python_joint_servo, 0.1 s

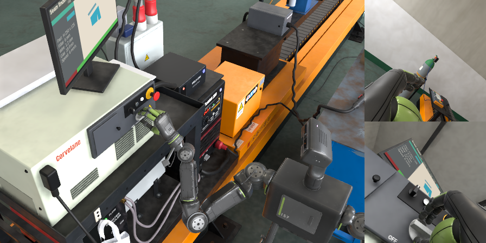R joints 66 22 39 120 -25 -39 -39, 250 -650 1455, 1 -100 1, 6 1 100, 29, tips 15 25 125, 24 68 125, 6 69 125, -10 40 66, -21 39 60. L joints 53 57 17 113 82 -78 83, 435 327 1391, 47 -87 -15, -88 -45 -15, 96, tips 15 12 123, 21 -106 124, 4 -106 125, -13 -107 122, -28 -104 102. Torso joints 435. Camera 1120 113 2415, -63 -42 -65, -56 83 1
right.servo_j([1.153, 0.391, 0.686, 2.095, -0.433, -0.685, -0.673])
right.gripper.move(0.029)
right.move_thumb(0.015, 0.025, 0.125)
right.move_index(0.024, 0.068, 0.125)
right.move_middle(0.006, 0.069, 0.125)
right.move_ring(-0.010, 0.040, 0.066)
right.move_little(-0.021, 0.039, 0.060)
left.servo_j([0.927, 0.992, 0.292, 1.969, 1.425, -1.356, 1.440])
left.gripper.move(0.096)
left.move_thumb(0.015, 0.012, 0.123)
left.move_index(0.021, -0.106, 0.124)
left.move_middle(0.004, -0.106, 0.125)
left.move_ring(-0.013, -0.107, 0.122)
left.move_little(-0.028, -0.104, 0.102)
torso.move(0.435)

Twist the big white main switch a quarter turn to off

right.servo_j([1.151, 0.392, 0.686, 2.095, -0.431, -0.685, -0.673])
right.gripper.move(0.019)
right.move_thumb(0.015, 0.030, 0.125)
right.move_index(0.024, 0.064, 0.125)
right.move_middle(0.006, 0.064, 0.125)
right.move_ring(-0.010, 0.040, 0.065)
